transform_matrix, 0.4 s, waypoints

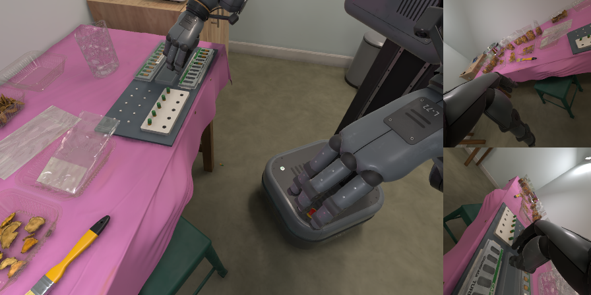R 532 -253 803, 34 -12 -93, 70 70 16, 13, tips 17 32 124, 25 62 125, 6 61 125, -13 40 67. L 449 274 935, 0 0 -100, -100 0 0, 96, tips 17 13 122, 29 -106 123, 6 -107 125, -18 -107 121. Camera 652 367 1206, -24 -58 -78, -93 37 1
right matrix: -0.630 0.700 0.336 0.532 0.709 0.695 -0.120 -0.253 -0.318 0.163 -0.934 0.803; gripper: 0.013; thumb: 0.017 0.032 0.124; index: 0.025 0.062 0.125; middle: 0.006 0.061 0.125; ring: -0.013 0.040 0.067
left matrix: 0.000 -1.000 -0.001 0.449 -1.000 0.000 0.000 0.274 0.000 0.001 -1.000 0.935; gripper: 0.096; thumb: 0.017 0.013 0.122; index: 0.029 -0.106 0.123; middle: 0.006 -0.107 0.125; ring: -0.018 -0.107 0.121

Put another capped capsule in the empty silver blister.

right matrix: -0.630 0.504 0.591 0.578 0.526 0.837 -0.152 -0.208 -0.572 0.215 -0.792 0.798; thumb: 0.017 0.031 0.124
